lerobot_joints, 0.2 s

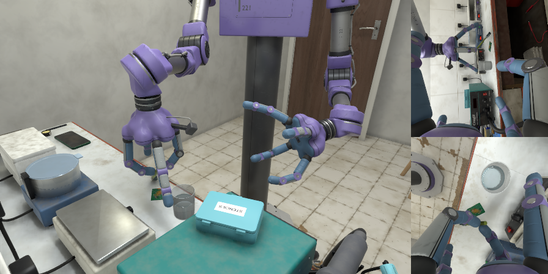R joints 46 -9 52 35 -121 97, 722 -152 838, 0 0 -100, 64 -76 0, 2, tips 0 -10 163, 132 0 169, 0 11 163, -121 0 174. L joints -7 7 98 101 -60 -19, 588 98 870, 61 -77 -17, -64 -35 -68, 186, tips 0 65 176, 140 0 160, 0 -140 160, -74 0 179. Camera 1251 175 1231, -85 -31 -43, -33 94 -2
{"right_j1.pos": 45.8, "right_j2.pos": -9.4, "right_j3.pos": 51.7, "right_j4.pos": 35.1, "right_j5.pos": -121.3, "right_j6.pos": 97.4, "right_grip.pos": 1, "right_thumb_x.pos": 0.0, "right_thumb_y.pos": -10.4, "right_thumb_z.pos": 162.5, "right_index_x.pos": 131.8, "right_index_y.pos": 0.0, "right_index_z.pos": 169.2, "right_middle_x.pos": 0.4, "right_middle_y.pos": 11.0, "right_middle_z.pos": 162.8, "right_ring_x.pos": -120.9, "right_ring_y.pos": 0.3, "right_ring_z.pos": 174.4, "left_j1.pos": -7.1, "left_j2.pos": 7.5, "left_j3.pos": 97.6, "left_j4.pos": 100.7, "left_j5.pos": -60.3, "left_j6.pos": -19.3, "left_grip.pos": 95, "left_thumb_x.pos": 0.0, "left_thumb_y.pos": 65.5, "left_thumb_z.pos": 175.7, "left_index_x.pos": 140.3, "left_index_y.pos": 0.0, "left_index_z.pos": 160.4, "left_middle_x.pos": 0.0, "left_middle_y.pos": -140.2, "left_middle_z.pos": 160.5, "left_ring_x.pos": -74.1, "left_ring_y.pos": 0.1, "left_ring_z.pos": 179.2}

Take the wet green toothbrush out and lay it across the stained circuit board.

{"right_j1.pos": 46.1, "right_j2.pos": -9.5, "right_j3.pos": 50.8, "right_j4.pos": 34.5, "right_j5.pos": -120.3, "right_j6.pos": 97.0, "right_grip.pos": 0, "right_thumb_x.pos": 0.0, "right_thumb_y.pos": -8.1, "right_thumb_z.pos": 160.4, "right_index_x.pos": 133.3, "right_index_y.pos": 0.0, "right_index_z.pos": 167.7, "right_middle_x.pos": -0.6, "right_middle_y.pos": 8.0, "right_middle_z.pos": 160.8, "right_ring_x.pos": -122.9, "right_ring_y.pos": 0.3, "right_ring_z.pos": 173.4, "left_j1.pos": -7.1, "left_j2.pos": 7.5, "left_j3.pos": 97.6, "left_j4.pos": 100.7, "left_j5.pos": -60.3, "left_j6.pos": -19.3, "left_grip.pos": 95, "left_thumb_x.pos": 0.0, "left_thumb_y.pos": 66.1, "left_thumb_z.pos": 176.3, "left_index_x.pos": 140.2, "left_index_y.pos": 0.0, "left_index_z.pos": 160.5, "left_middle_x.pos": 0.0, "left_middle_y.pos": -140.1, "left_middle_z.pos": 160.6, "left_ring_x.pos": -74.1, "left_ring_y.pos": 0.1, "left_ring_z.pos": 179.3}
